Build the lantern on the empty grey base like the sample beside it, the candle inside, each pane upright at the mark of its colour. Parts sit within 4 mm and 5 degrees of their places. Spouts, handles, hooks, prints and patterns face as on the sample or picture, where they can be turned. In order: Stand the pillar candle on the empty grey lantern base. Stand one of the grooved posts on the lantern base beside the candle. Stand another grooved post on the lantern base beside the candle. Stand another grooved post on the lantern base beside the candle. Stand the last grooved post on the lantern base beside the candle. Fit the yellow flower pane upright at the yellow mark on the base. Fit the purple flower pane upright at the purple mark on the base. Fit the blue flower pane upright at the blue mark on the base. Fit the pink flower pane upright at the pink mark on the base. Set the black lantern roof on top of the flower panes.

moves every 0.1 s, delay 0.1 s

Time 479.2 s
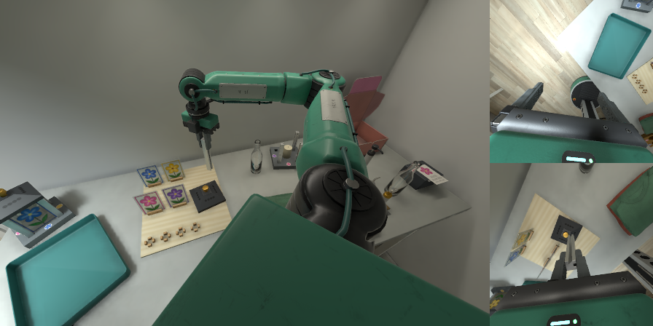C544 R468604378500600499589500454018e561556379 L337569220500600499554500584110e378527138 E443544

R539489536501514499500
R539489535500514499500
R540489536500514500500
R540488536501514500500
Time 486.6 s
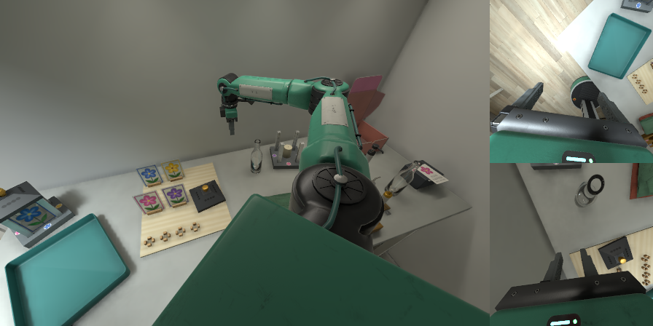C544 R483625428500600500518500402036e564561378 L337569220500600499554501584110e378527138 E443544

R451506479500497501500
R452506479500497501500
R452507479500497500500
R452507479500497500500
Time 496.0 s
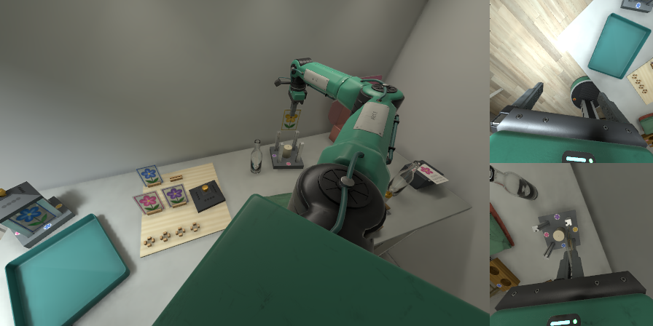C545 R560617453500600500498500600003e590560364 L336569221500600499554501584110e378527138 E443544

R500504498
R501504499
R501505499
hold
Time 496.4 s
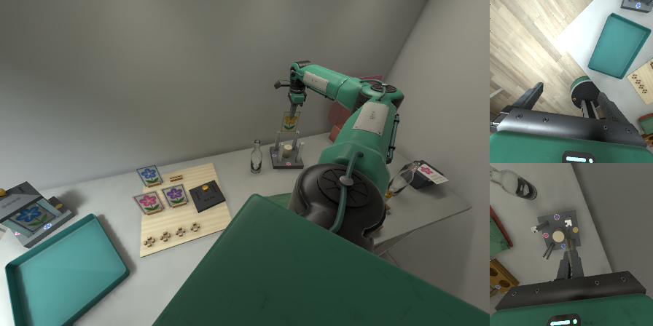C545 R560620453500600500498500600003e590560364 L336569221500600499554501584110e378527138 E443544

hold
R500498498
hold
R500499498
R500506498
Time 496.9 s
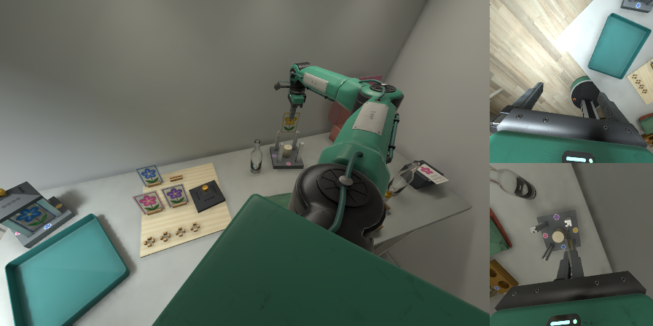C545 R560621453500600500498500600003e590560364 L336569221500600499554501584110e378527138 E443544

R501515498
R501525499
R500534498
R500538498
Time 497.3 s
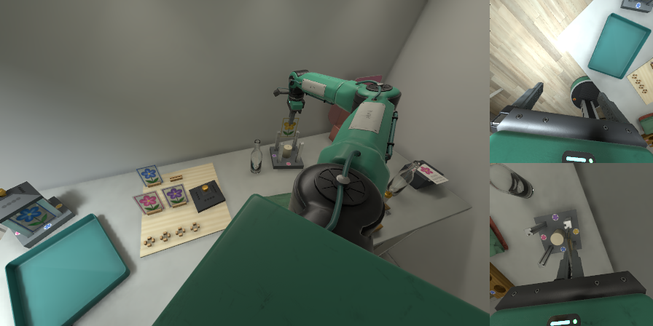C544 R560630453500600500498500600003e590560365 L336569221500600499554501584110e378527138 E443544

R501538498
R501533498
R500525498
R500517497
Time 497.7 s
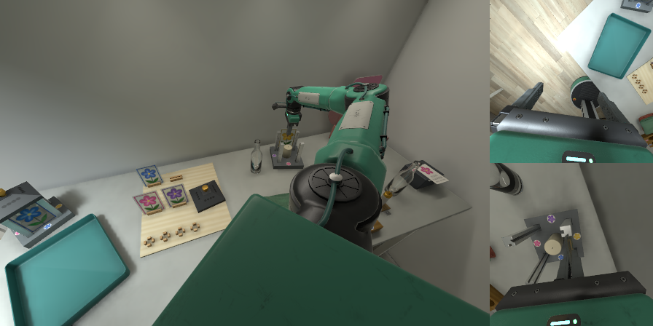C545 R560647453500600501498499600003e586561367 L336569220500600499554501584110e378527138 E443544

R500510497
R501504498
R500501498499500500517
R500501498
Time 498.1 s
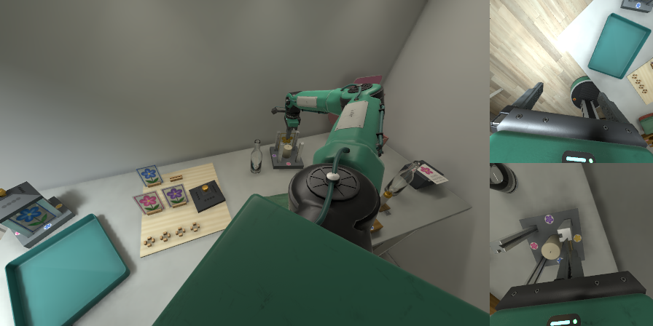C544 R560651453500600501497499600003e584561368 L336569220500600499554501584110e378527138 E443544

hold
hold
hold
hold
hold
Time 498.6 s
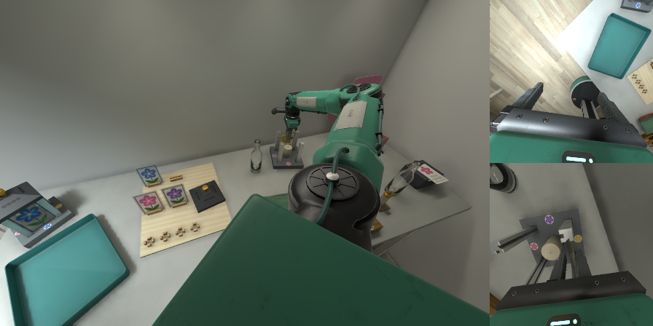C545 R560651452500600501497499600020e584561369 L336569221500600499554501584110e378527138 E443544

R500490499
R500480499
R500469498
R497460496
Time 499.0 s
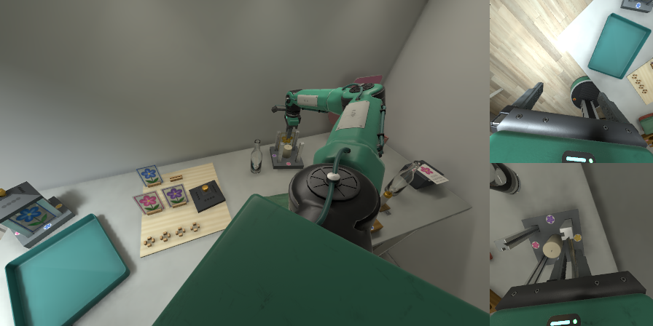C545 R560648452500600501497499600020e585561368 L336569221500600499554501584110e378527138 E443544

R489456490500499500500
R478457484500498500500e511500492
R467466477500497500500e509503493 Le499502501
R459477472500497500516
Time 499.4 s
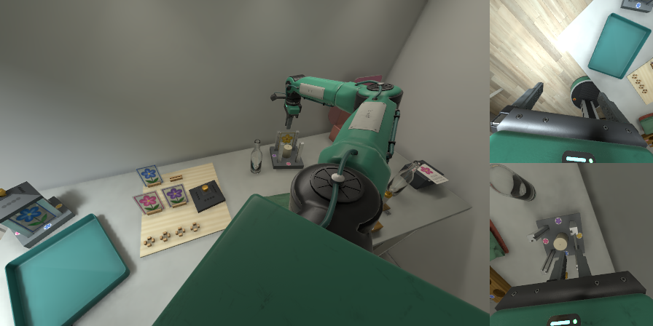C544 R555630449500600501496499600020e591559364 L336569221500600499554501584110e378527138 E443544

R455487469500497500500
R455495467499497500500
R455498467499497500500
R454498468499497500500
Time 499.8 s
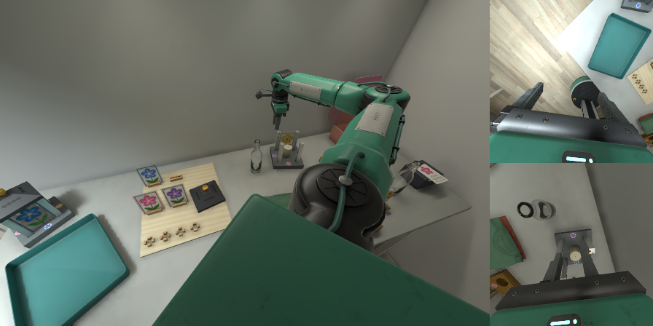C544 R536624437500600501491499600036e593560362 L336569221500600499554501584110e378527138 E443544

R454499468500497500500
R454500467500497501500
R455499467499497501500
R454499467499497500500
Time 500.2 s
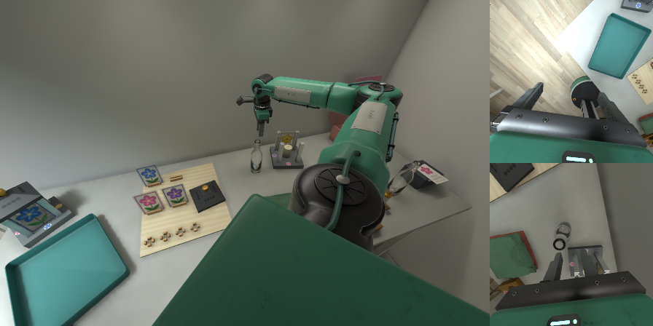C544 R516624423500600501487499599036e589559365 L336569221500600499554501584110e378527138 E443544

R454500468500497500500
R455499468500497501500
R455499468500497501500
R455499468500497500500e469499516 Le499500502
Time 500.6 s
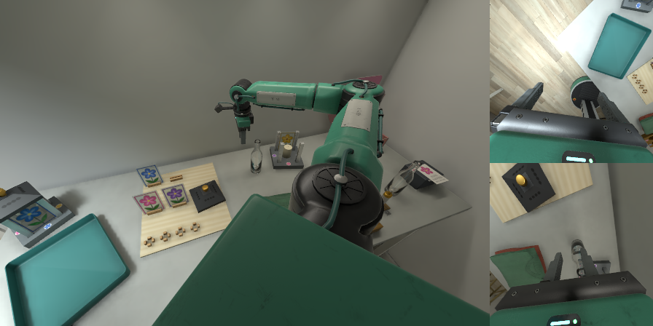C544 R496624409500600501483499598036e581560370 L336569221500600499554501584110e378527138 E443544

R455499468499497500500
R455498468500497500500
R456500468500497500500
R454500468500497501500
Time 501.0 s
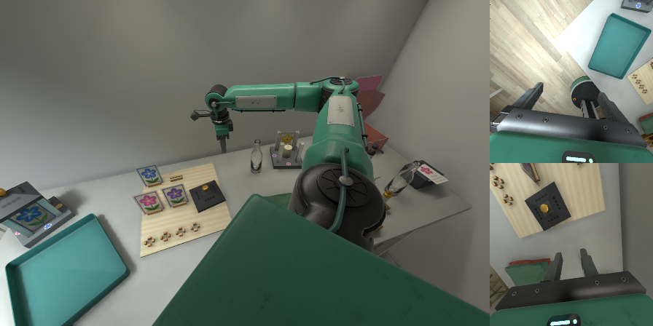C544 R476624396501600501478499598036e567560377 L337569221500600499554501584110e378527138 E443544

R455499468500497501500
R455499468500497500500e454499510
R455500468500497500500e450498508
R455502469500497500500e451498506
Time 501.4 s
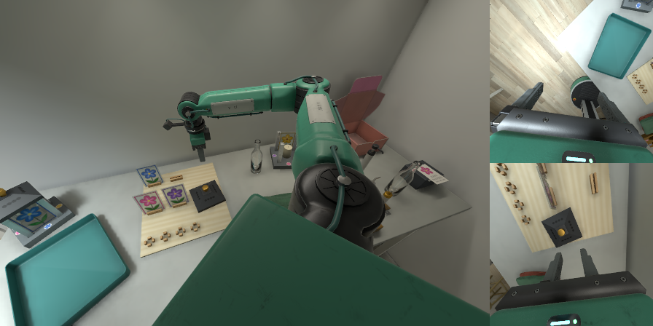C544 R455624382500600501474499596036e548561382 L337569221500600499554501584110e378527138 E443544

R456507469500497501500
R459512471500497501500
R466520476499497500500
R475526482500498500500
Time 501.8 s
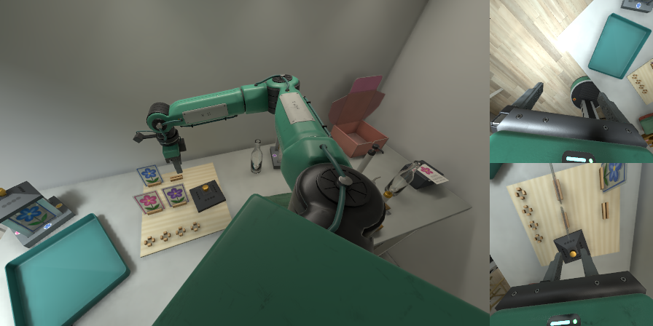C544 R436627369500600501469499595036e528561383 L337569220500600499554500584110e379527138 E443544

R485528488500498501500
R492525493500498501500
R497520497
R500513499
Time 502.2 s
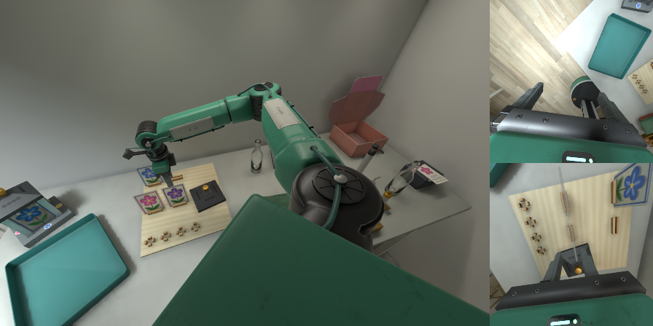C544 R428639363500600501466500594036e517566382 L337569220500600499554500584110e379527138 E443544

R501506500
hold
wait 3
R502499500
R502500501
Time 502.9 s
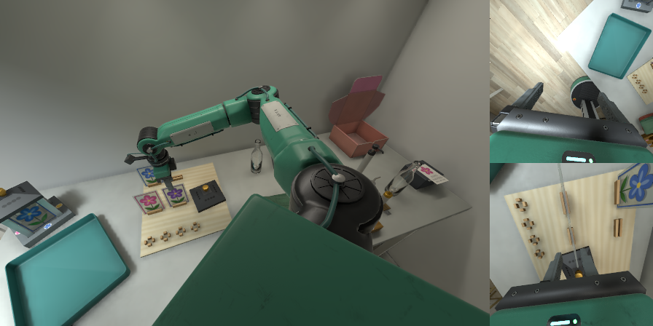C544 R427643363500600501466499594036e517568382 L337569220500600499554500584110e379527138 E443544

hold
hold
hold
R502506498
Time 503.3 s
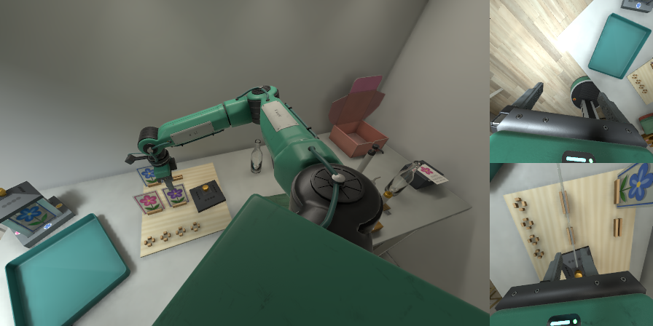C544 R428643363500600501466499594036e517568382 L337569220500600499554500584110e378527138 E443544

R502515498
R502524498
R501528499e494509498
R501522500
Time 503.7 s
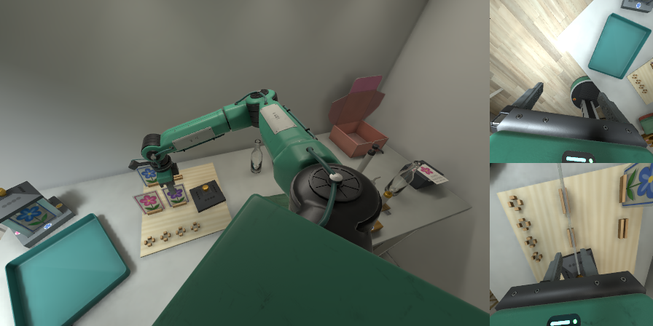C544 R428651363500600501466500594036e516571381 L337569220500600499554500584110e378527138 E443544

R501511500
R501503499
R501500499
hold
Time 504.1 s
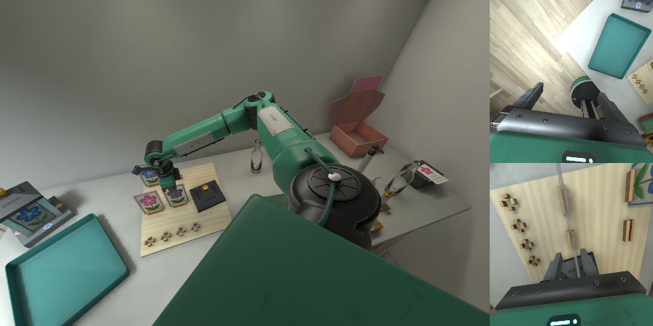C544 R428656363500600501466499594036e515573381 L337569220500600499554501584110e379527138 E443544

R501499500500500500464
hold
R501500500
hold
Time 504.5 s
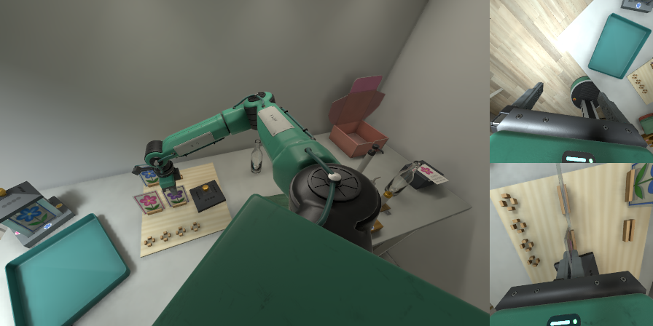C544 R428656363500600501466499594004e515573381 L337569220500600499554500584110e379527138 E443544

hold
hold
R501492499
R501482499
R501470499
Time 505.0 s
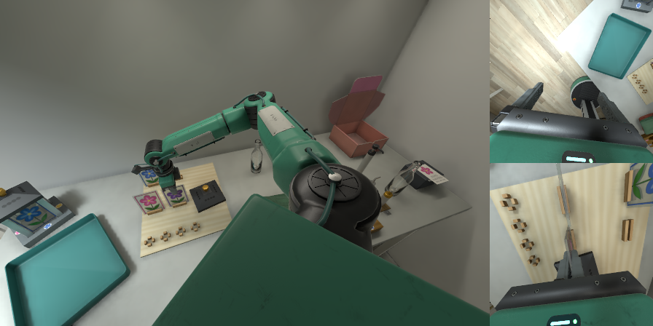C545 R428654363500600501466499594003e515572381 L337569220500600499554501584110e379527138 E443544

R501461499
R502453500
R504449502500502500500
R509448506500508500500
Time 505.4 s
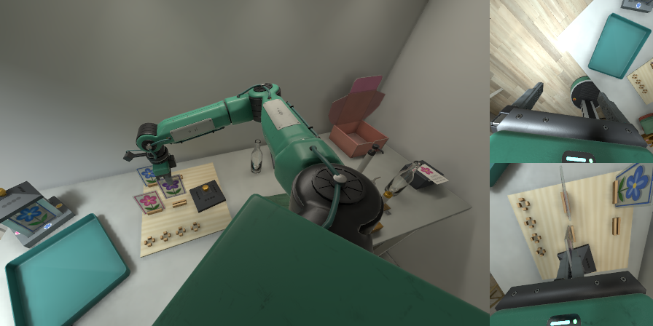C544 R428636363500600501466499594003e518566382 L337569220500600499554500584110e379527138 E443544

R516450510500514500500e516480503
R525455515500518500500e526481502
R531461519500518500500
R537471523500517500500
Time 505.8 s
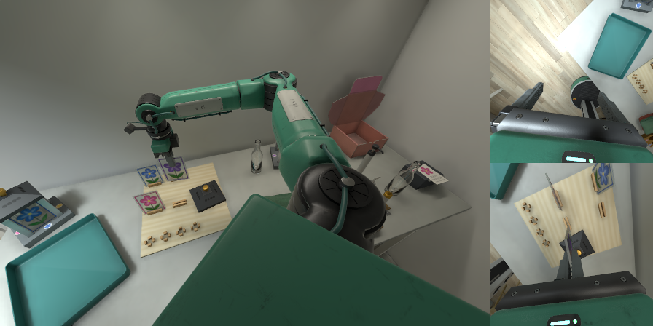C544 R436616368500600501488499599003e527558383 L337569220500600499554500584110e379527138 E443544

R542478526500518500500
R544486527500518499500
R544489528500518499500
R545490528500518500500
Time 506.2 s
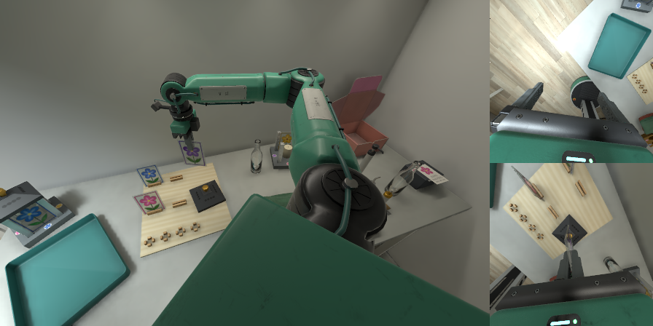C544 R454608380500600501515499599003e545556382 L337569220500600499554500584110e378527138 E443544

R545491527500517500500
R545491527500517500500
R545491528500518500500
R545491528500518499500
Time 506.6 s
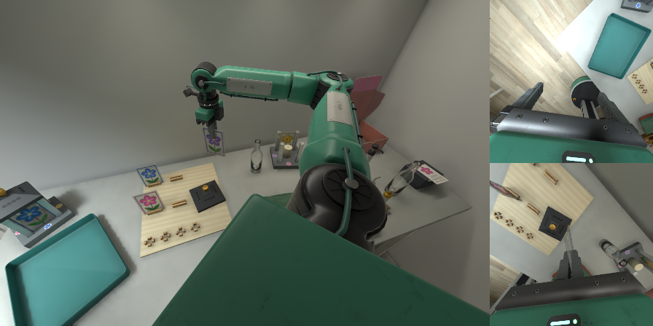C544 R474604392500600500541500591003e564557378 L337569220500600499554500584110e378527138 E443544

R544491528501517499500
R544490528501518500500
R545490527500518500500
R545490527500517500500
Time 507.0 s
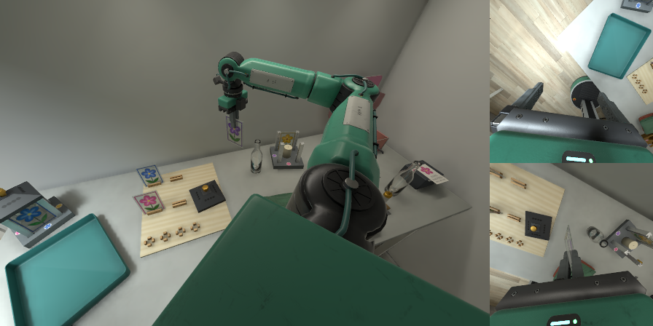C544 R493601405500600500564500577003e578558372 L337569221500600499554501584110e378527138 E443544

R545491527500517499500
R544491527500518499500
R544490528501518500500
R545490527501517500500e512505492 Le499500502
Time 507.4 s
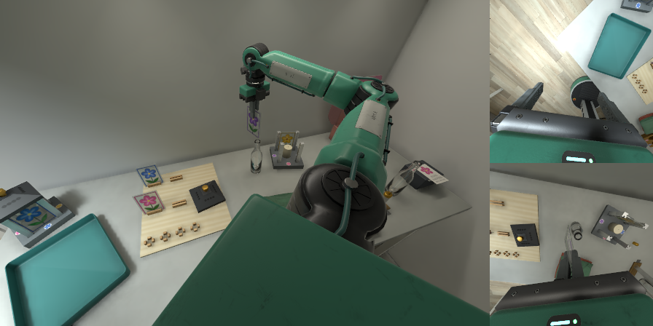C544 R513597418500600499582500557003e587559366 L336569221500600499554501584110e378527138 E443544

R545491527501517500500e509506494
R545494528501518500500
R544499527500518499500
R541508525500517499500
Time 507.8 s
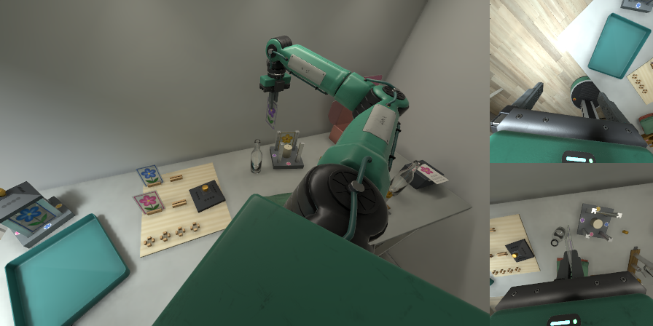C544 R533595430500600500594500533003e593561363 L336569221500600499554501584110e378527138 E443544

R537518523501517499500
R528527516501517500500
R518532509501515500500
R509531504501509500500
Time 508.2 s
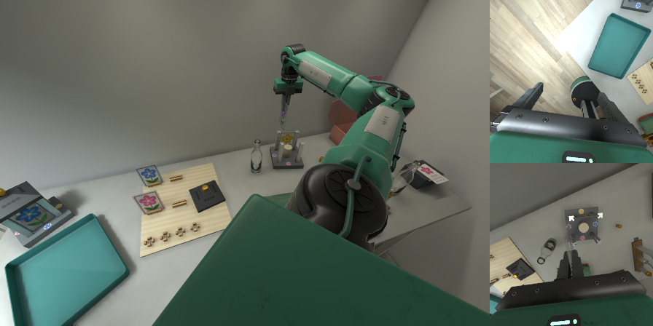C545 R547604439500600500600500508003e595561361 L336569221500600499554501584110e378527138 E443544

R503525501500503500500e499503500
R501517499 Le500498502
R500511498
hold
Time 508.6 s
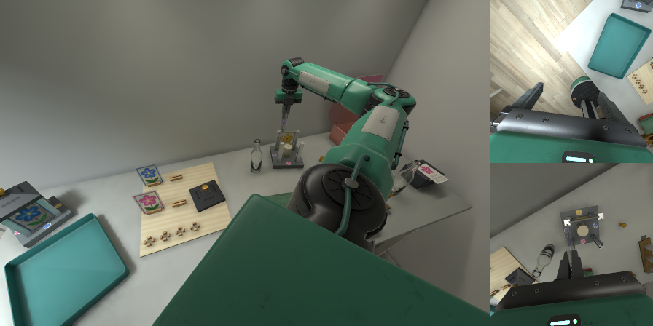C545 R548615440500600500600500502003e596561360 L336568221500600499554501584110e378527138 E443544

R501500498
hold
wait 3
R499498498
R499498497
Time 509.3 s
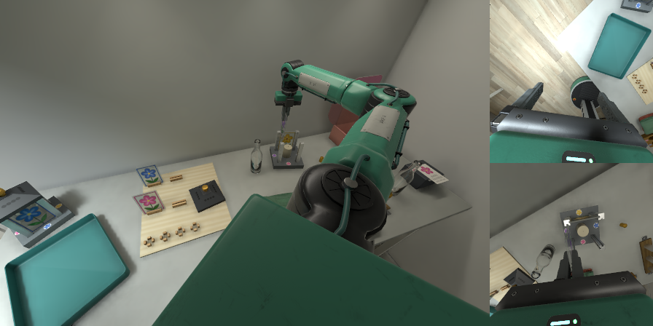C545 R548616440500600500600500502003e596561360 L336569221500600499554501584110e378527138 E443544

hold
hold
hold
R499501499
R498505500
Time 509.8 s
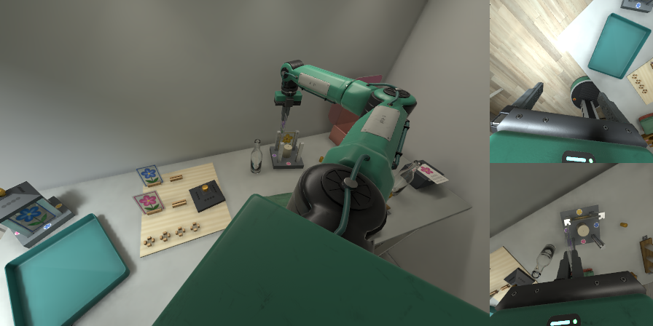C545 R548616440500600500600500502003e596561360 L336569221500600499554501584110e378527138 E443544

R498505499
R500504499
R500505498
R500505498
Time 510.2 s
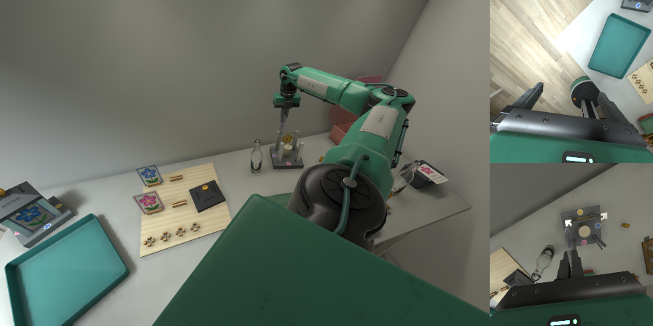C545 R547618440501600500600499502003e595561360 L336569221500600499554501584110e378527138 E443544

R500502498
hold
hold
R500506499
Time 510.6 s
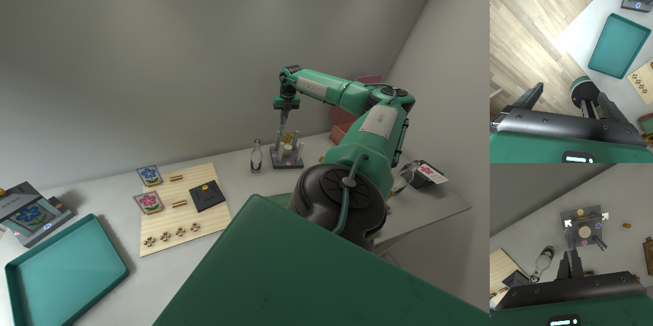C545 R547620440501600500600499502003e595561360 L336569221500600499554501584110e378527138 E443544

R500515499
R500526498
R500534498e495503504 Le499499502
R500538499
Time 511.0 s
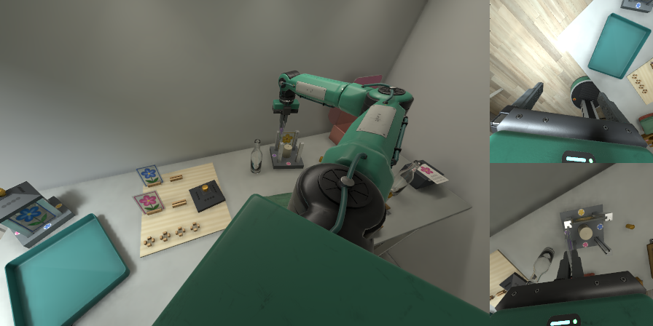C544 R547628440501600500600499502003e595560361 L336569221500600499554501584110e378527138 E443544

R500538499
R501533498
R500525498
R500517498
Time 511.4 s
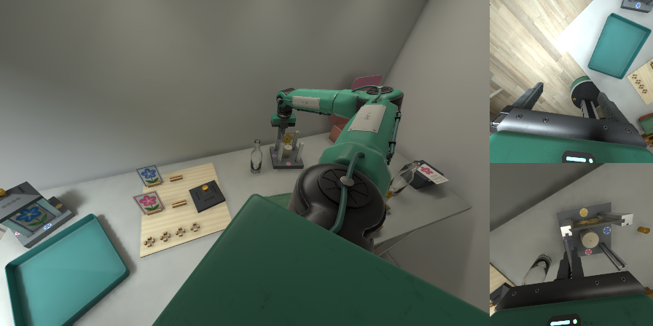C545 R547645440501600500600499502003e591561363 L336569221500600499554501584110e378527138 E443544

R500510498
R500505499
R500502499500500500517
hold
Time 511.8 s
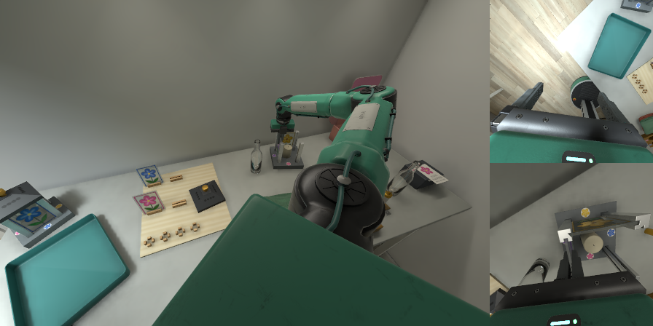C545 R547651440501600500600499502003e589561365 L336569221500600499554501584110e378527138 E443544

hold
hold
hold
hold
R500490498
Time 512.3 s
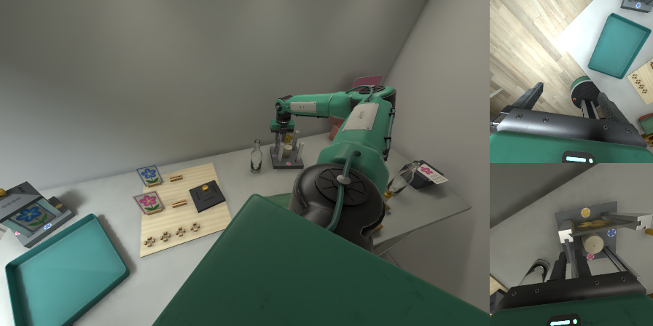C544 R547651440501600500600499502020e589561365 L336569221500600499554501584110e378527138 E443544

R500481498
R500470498
R499462499
R494455497500503500500
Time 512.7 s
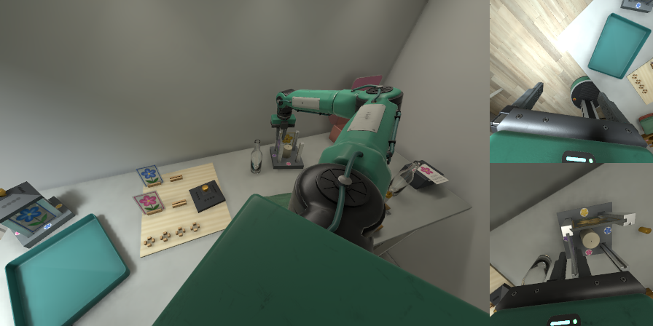C545 R547642440501600500600499502020e592561363 L336569221500600499554501584110e378527138 E443544

R487452495500506500500e502503496
R476456491500508500500
R465465488500509500516
R456477485500510500500
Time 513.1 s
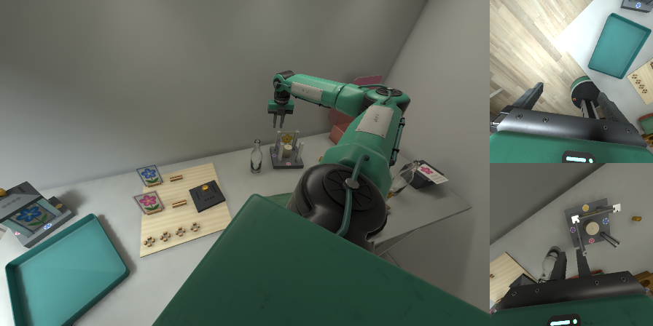C544 R539623438500600500600500493020e594561362 L336569221500600499554501584110e378527138 E443544

R452489484500510500500
R449498483500510500500
R450503482499511500500
R449505482499511500500
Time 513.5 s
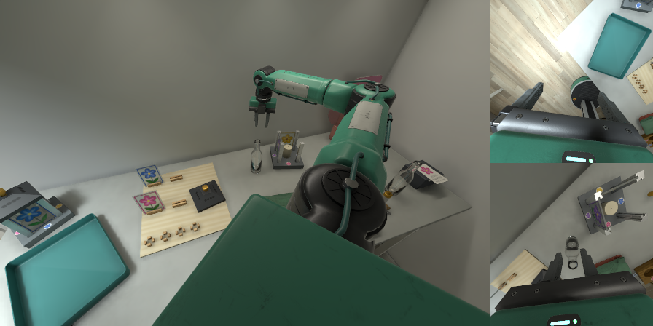C544 R518619431501600500597499477036e587560367 L336569221500600499554501584110e378527138 E443544

R449506483500510500500
R450506483500510500500
R451505483500510501500
R450505483500510501500e465496515 Le499500502
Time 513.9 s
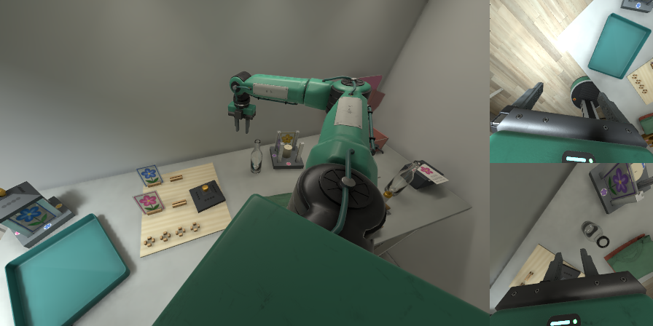C544 R495622424501600500593499462036e575559373 L336569221500600499554501584110e378527138 E443544

R450505483500510500500e462496515
R450504483500510500500e460497513
R451506483500510500500e458499512
R449505483500511501500e457499510
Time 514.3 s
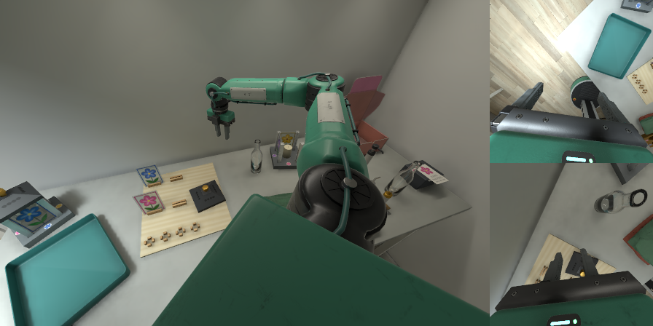C544 R473625417501600499586499448036e560558379 L337569221500600499554501584110e378527138 E443544

R450506483500511501500
R451505483501510500500
R450505484501510500500
R450505484500510500500
